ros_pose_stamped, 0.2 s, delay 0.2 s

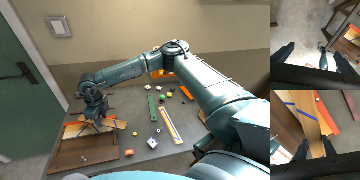R 434 -43 92, 0 -1 -100, 77 -64 0, 40. L 458 349 289, 0 0 -100, 0 -100 0, 110. Base. Head -28 39. Camera 105 -41 508, 68 -37 -63, -48 -88 0
right_pose: {position: {x: 0.4342, y: -0.0427, z: 0.0916}, orientation: {x: 0.906, y: 0.423, z: -0.002, w: 0.003}}
right_gripper: {position: 0.0397}
left_pose: {position: {x: 0.4581, y: 0.3486, z: 0.2886}, orientation: {x: -1.000, y: -0.001, z: 0.000, w: 0.000}}
left_gripper: {position: 0.1100}
base: {forward: 0.0000, left: 0.0000, turn_left: 0.000}
head: {pan: -0.497, tilt: 0.681}

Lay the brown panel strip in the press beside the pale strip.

right_pose: {position: {x: 0.4087, y: 0.0375, z: 0.0725}, orientation: {x: 0.814, y: 0.581, z: 0.001, w: 0.002}}
right_gripper: {position: 0.0005}
left_pose: {position: {x: 0.4580, y: 0.3487, z: 0.2883}, orientation: {x: -1.000, y: -0.001, z: 0.000, w: 0.000}}
